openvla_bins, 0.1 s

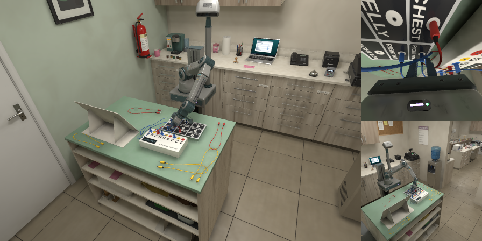R -78 38 1559, -59 58 56, -19 58 -80, 22. Base. Camera 996, -6 -81 -58

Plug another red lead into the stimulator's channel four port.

136 114 116 127 133 121 50 128 128 128
